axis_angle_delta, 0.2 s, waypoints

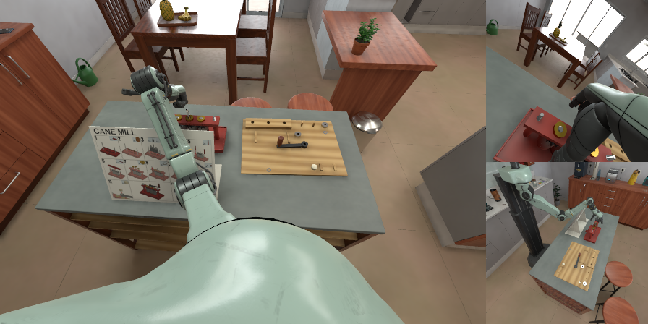R 676 411 176, 0 3 -100, 100 5 1, 82, tips 19 -13 147, 20 125 149, 8 53 94, -14 48 80. Base. Head 11 56. Camera 100 14 753, 55 11 -83, 19 -98 0

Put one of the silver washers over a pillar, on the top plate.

position: 0.0 0.0 0.0; gripper: 8.3; thumb: 0.0 0.0 0.0; index: 0.0 0.1 0.0; middle: 0.1 0.0 -0.4; ring: 0.0 0.0 0.0
base: 0.0 0.0 0.0
